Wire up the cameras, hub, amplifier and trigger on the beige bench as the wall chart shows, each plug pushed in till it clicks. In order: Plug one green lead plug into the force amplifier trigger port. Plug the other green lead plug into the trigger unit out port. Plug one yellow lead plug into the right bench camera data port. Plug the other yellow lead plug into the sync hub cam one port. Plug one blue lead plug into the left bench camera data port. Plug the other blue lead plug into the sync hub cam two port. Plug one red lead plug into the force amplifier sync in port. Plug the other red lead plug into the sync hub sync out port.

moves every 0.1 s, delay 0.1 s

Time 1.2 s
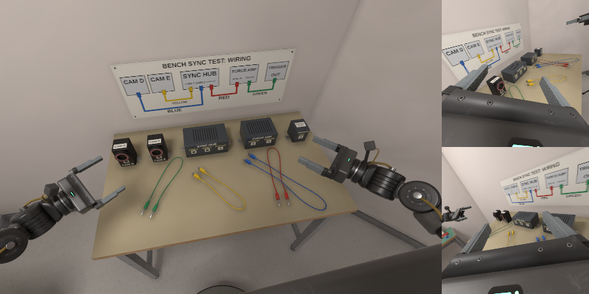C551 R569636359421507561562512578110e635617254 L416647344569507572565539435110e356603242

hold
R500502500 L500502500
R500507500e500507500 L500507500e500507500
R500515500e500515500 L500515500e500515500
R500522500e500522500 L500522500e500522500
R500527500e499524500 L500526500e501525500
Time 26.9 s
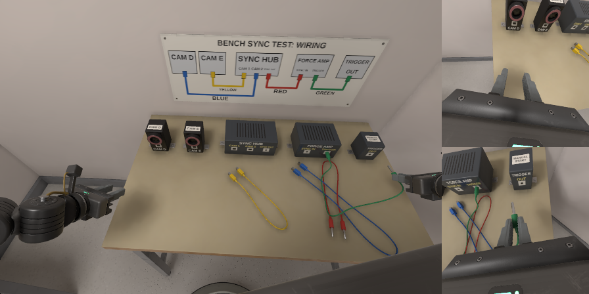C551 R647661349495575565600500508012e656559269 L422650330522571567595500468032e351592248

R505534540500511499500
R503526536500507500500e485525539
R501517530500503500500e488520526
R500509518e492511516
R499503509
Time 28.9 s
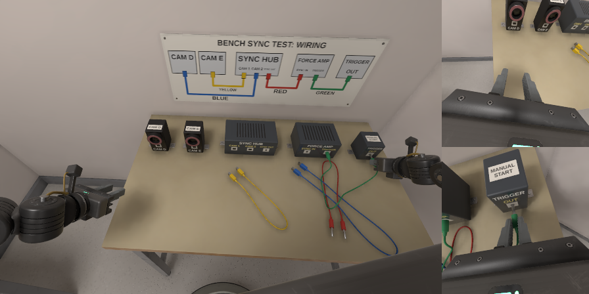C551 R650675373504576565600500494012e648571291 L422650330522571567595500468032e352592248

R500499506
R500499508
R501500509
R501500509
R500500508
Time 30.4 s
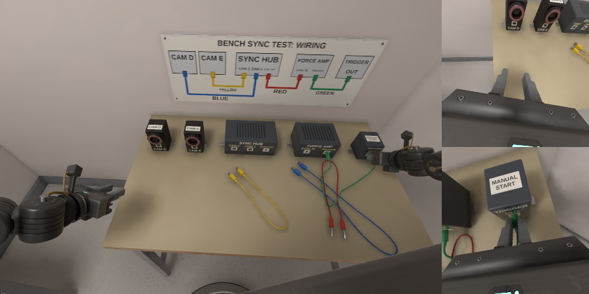C551 R650675379504576564600500495012e646572296 L422650330522571567595500468032e352592248

R500500502502500500520
R500500501
hold
hold
R500499499
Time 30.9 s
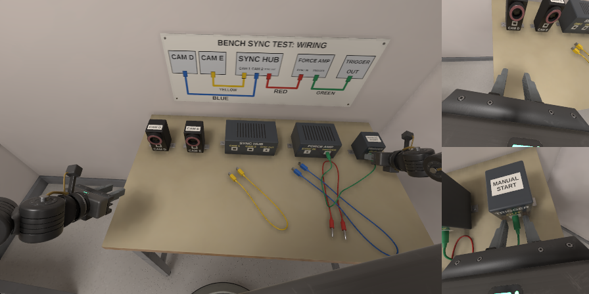C551 R650675378504576565600500495032e646572294 L422650330522571567595500468032e352592248

R501499499
R500500500
hold
R499500500
hold
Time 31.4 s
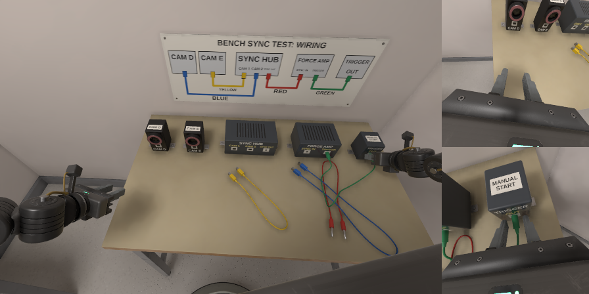C551 R650675378504575566600500495032e646572294 L422650330522571567595500468032e352592248

R500493494 L503499497500498497500
R499481483 L510499492500496492500
R490472475499499500500 L517498486499493487500
R474470474498497500500 L521497482499492484500
R457477481497494499500 L522496481499491482500
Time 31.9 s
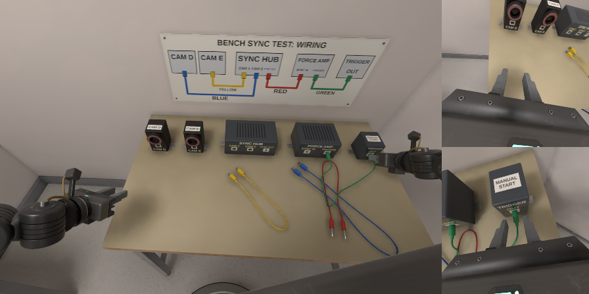C551 R649669373504576565600500495032e650567287 L426649327526569568596491473032e352593245

R446488491496492499500 L522497482499491482500
R440496498496491499500 L522498483499491482500
R437499500496491499500 L524498483500491481500
R439499499496491499500e490502523 L524497482500491481500e509521481
R439498499496491499500 L523496481500490482500
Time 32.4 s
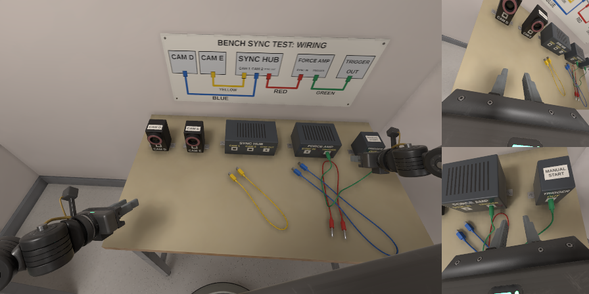C551 R619662367496580560600498509032e650564288 L439648316536559572590457490032e355603234

R440498499496491499500 L521497483499491483500
R439501498495491499500 L518498485499492485500
R439501499495492499500 L514498490500494489500
R440502500496492499500
R439503499496491499500e471505539 L502500499
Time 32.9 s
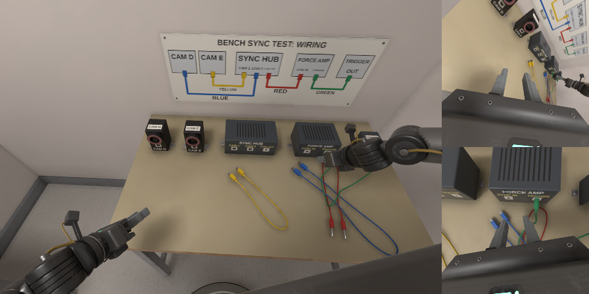C551 R589662367489584553597497524032e640567305 L448646309540551576577436502032e361612227

R439504499496491499500e466504541
R439504499496492499500
R440505498496492499500
R440505498496491499500 L500499500500500499500
R440507498496491499500
